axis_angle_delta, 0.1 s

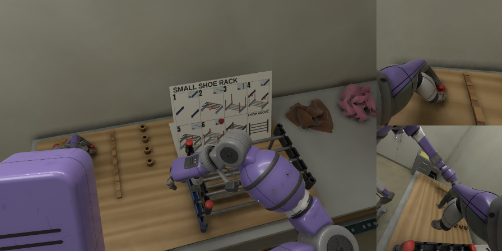R 356 -250 277, 3 2 -100, 30 95 3, 21, tips 15 22 125, 15 73 125, 7 43 74, -10 40 66. L 741 43 30, 20 -49 -85, -92 -39 0, 10, tips 15 -28 124, 16 -62 125, 7 -44 68, -10 -41 61. Base. Camera 18 -150 982, 60 -19 -77, -26 -97 3

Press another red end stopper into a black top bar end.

right position: 1.5 1.8 1.9; rotation: 0.44 -0.55 0.71 10.9; gripper: 2.1; thumb: 0.0 0.0 0.0; index: 0.0 0.0 0.0; middle: 0.0 0.0 0.0; ring: 0.0 0.0 0.0
left position: -1.2 -0.3 2.5; rotation: -0.75 0.57 0.34 4.4; gripper: 0.0; thumb: 0.0 -0.5 -0.1; index: 0.0 0.7 -0.1; middle: 0.0 0.0 -0.3; ring: 0.0 -0.1 -0.2
base: 0.0 0.0 0.0
